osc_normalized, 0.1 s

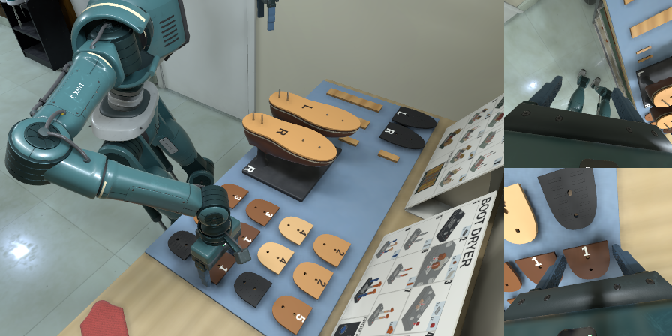R 268 -515 32, 0 0 -100, -56 -83 0, 86. L 378 230 279, 1 1 -100, 30 -95 0, 92. Base. Camera 348 -972 786, -1 72 -70, 100 1 0

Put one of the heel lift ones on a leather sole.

[0.000, 0.000, 0.000, 0.000, 0.000, 0.000, -0.56, 0.000, 0.000, 0.000, 0.000, 0.000, 0.000, -0.68, 0.000, 0.000, 0.000]
